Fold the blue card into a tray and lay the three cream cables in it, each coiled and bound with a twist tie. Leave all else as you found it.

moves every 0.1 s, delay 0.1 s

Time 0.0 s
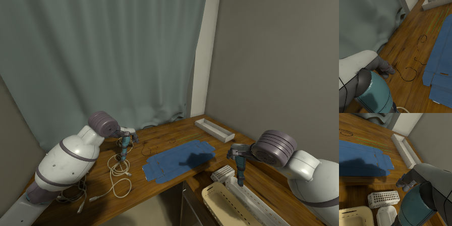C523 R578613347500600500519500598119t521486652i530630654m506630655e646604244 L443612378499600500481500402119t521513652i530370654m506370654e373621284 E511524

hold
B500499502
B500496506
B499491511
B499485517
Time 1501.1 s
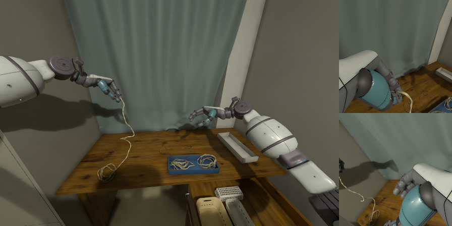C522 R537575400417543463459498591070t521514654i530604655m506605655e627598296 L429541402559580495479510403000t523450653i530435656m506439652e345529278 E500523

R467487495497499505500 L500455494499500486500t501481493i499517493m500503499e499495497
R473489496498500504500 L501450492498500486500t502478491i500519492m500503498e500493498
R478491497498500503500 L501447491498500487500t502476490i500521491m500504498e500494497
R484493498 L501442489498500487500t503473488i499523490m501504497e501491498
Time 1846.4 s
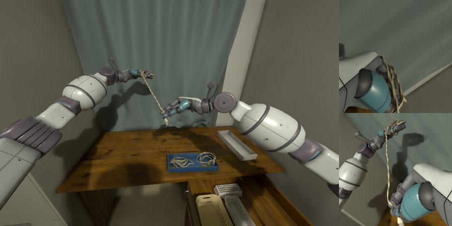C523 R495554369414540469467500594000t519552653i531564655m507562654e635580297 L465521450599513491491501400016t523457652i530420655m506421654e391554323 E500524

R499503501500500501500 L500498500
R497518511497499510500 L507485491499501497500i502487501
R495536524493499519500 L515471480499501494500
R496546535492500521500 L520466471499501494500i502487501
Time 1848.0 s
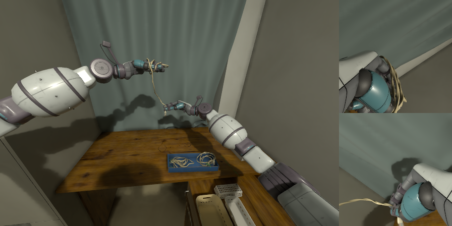C523 R495569431403514481481500598000t519552653i531564655m507562654e600597315 L488508396600505492491501400016t523457652i530420655m506421655e359549299 E500524

R494454532503509482500e497431524 L506536471500501506500i502488501m497481502
R494448526503508477500 L504540476500501507500
R497443519503507474500 L501543482501500508500
R500443510503505472500 L498547491501500509500i502488501
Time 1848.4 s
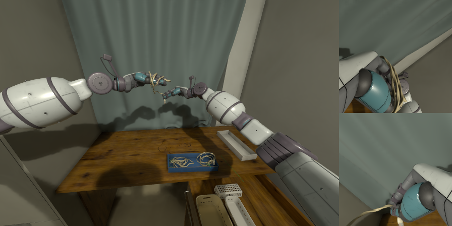C523 R493551444409540492492500600000t519552653i531564655m507562654e597572325 L491524385599514491491500400015t523457652i530421655m506421654e352547291 E500524

R502443501502503471500 L495545500500500509500
R505443490502502471500e487423503 L493543510500501509500e500510500
R506447480502500472500e490429497 L492542518501501509500
R506454471502500475500 L493537526501500508500i501488502
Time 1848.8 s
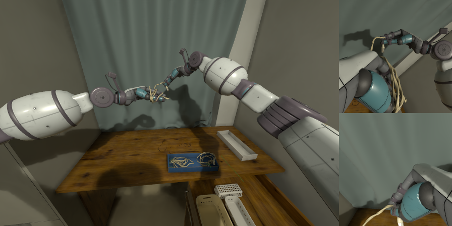C523 R495529443431572497495500600000t519552653i531564655m507562654e591540329 L488543386596526491490500400015t523457652i530421654m506421654e350551289 E500524

R504461464502499478500 L495532532500499507500
R503468458501499482500 L496526538500500506500
R502473455500499485500 L498522541501500505500t500538501
R501484469500499491500e509481491 L499513529
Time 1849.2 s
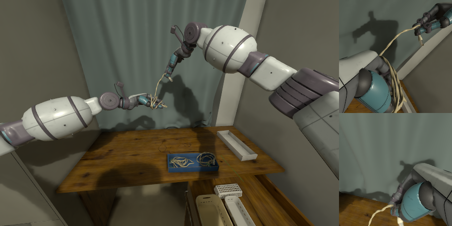C523 R498514428455589498494499600000t519552653i531564655m507562654e592520326 L486556400593535490490500401016t523457652i530421655m506421654e355557294 E500524

Re503490496 L500505512500499501500e504498505
hold
Lt499540502i502488501
hold
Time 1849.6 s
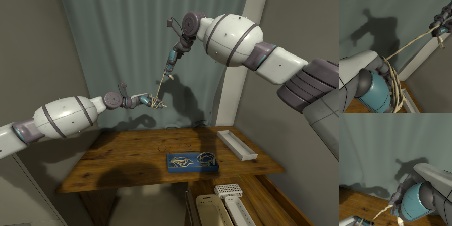C524 R498512422460592498494499600000t519552653i531564655m507562654e594515323 L486558405593537491490501401014t523456651i530421655m506421654e359559298 E500524

hold
Lt498540502
Lm496480503
Lt498540502
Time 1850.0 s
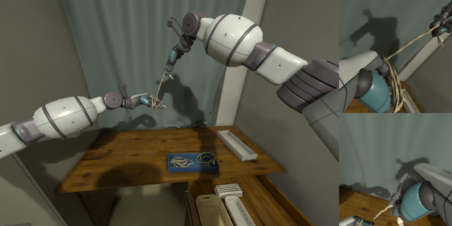C523 R498512422460592498493500600000t519552653i531564655m507562654e594515323 L486558405593537491490502401015t522457652i530422654m506421654e359558298 E500524

Lt498539501
hold
Li502487502m496481502
hold
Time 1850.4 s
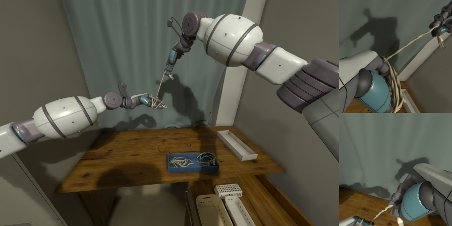C523 R498512422460592498493499600000t519552653i531564655m507562654e594515324 L486558405593537491490502401016t521457652i530422654m506421655e359558298 E500524

hold
hold
Li502487501
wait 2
Li502486502
R500498499
R496501492500499502500 L503499506
R491504483499497504500 L508496514498499498500
R489508478499495506500 L513494520498499497500i502486501
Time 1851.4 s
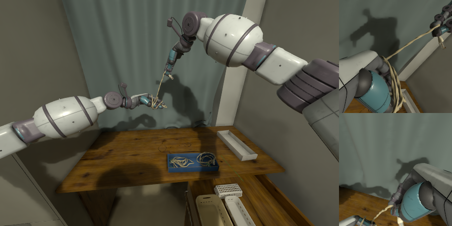C523 R497512421459591498493499600000t519552653i531564655m507562654e595516323 L486558406593537491490502401015t521457652i530421655m506421655e360558299 E500524

R489510478499495507500 L514493521499500497500m496481502
R489512480498495508500 L514490519500500497500
R487514481498494509500 L513487517500499497500i502485502
R485518483498493511500 L512485515499499497500
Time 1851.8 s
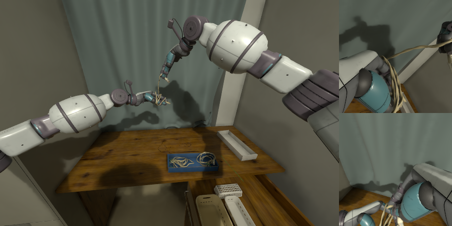C524 R492515412451587494487499599000t519552653i531564655m507562654e600522323 L492555414594533491490501401015t521457652i530422654m505421654e366560306 E500524

R487520486497493512500e512528500 L512483513499500496500
R488522487496492512500 L512482513500500496500
R490522488497493512500 L511483513500500496500t498540501i503485502e514495511
R493516490498495509500 L507488510m497480503e509495507
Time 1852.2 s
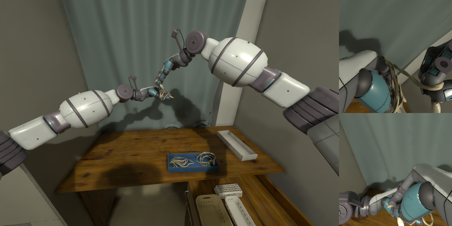C523 R486523405439578486477500597000t519552653i531564655m507562654e605534323 L497548420595528491490501400015t521457652i530422654m505421654e373560311 E500524

hold
Li502483502
R494499493499498500500 L500500502497502500500
Lt499540501i502482502
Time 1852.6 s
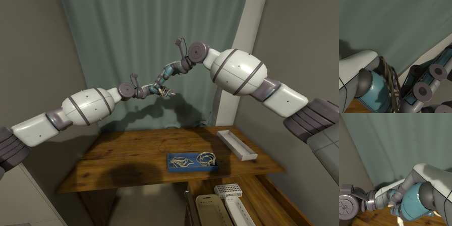C523 R485527404434573483474499597000t519553653i530566656m507563654e607540322 L498544422596526494493503400015t521458652i530423654m506422655e373557312 E500524

R496501495
Li502481502
Lm496479502
Lt498541501i502480502
